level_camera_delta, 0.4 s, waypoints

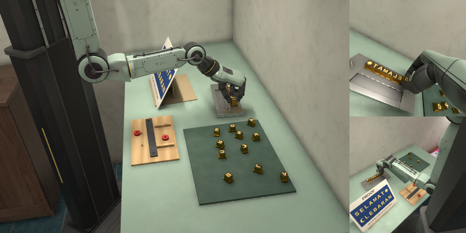R 173 707 1132, 10 99 9, 99 -10 -5, 5, tips 19 39 149, 21 72 150, 8 54 76, -14 52 68. Base. Camera 757, -5 56 83, 100 8 0

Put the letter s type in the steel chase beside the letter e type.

R499507501496501506495t502511497i501491498m500499500r500500500 B500500499
